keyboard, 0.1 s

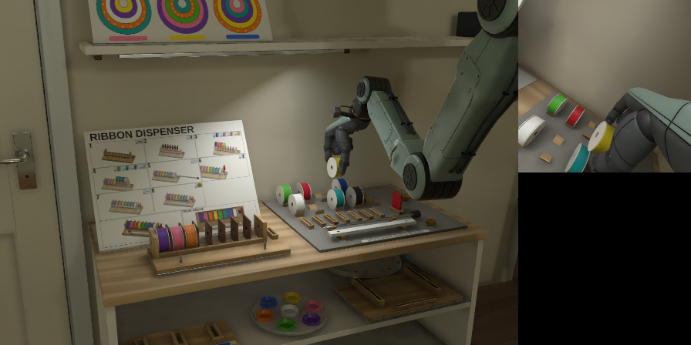R 219 409 1481, -6 100 -1, -34 -1 94, 34, tips 20 19 149, 19 91 150, 8 55 76, -13 52 68. Base. Camera 542, 0 28 96, 100 0 0

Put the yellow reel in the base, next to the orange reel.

> a15 s18 j1 x15
